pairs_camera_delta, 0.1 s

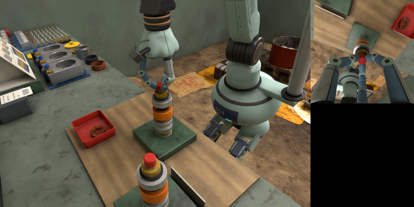R 15 -52 549, 7 80 59, -47 -49 73, 14, tips 0 -16 145, 14 8 145, -11 7 145. Base. Camera 1365, -7 -80 -60

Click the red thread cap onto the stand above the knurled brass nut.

position x=+0 y=+11 z=+8 rotation rx=+0.3 ry=+0.1 rz=-0.2 grip=+8 thumb thumb_x=+0 thumb_y=+27 thumb_z=-17 index index_x=-33 index_y=-20 index_z=-29 middle middle_x=+32 middle_y=-18 middle_z=-28 | base forward=+0 left=+0 turn_left=+0.0
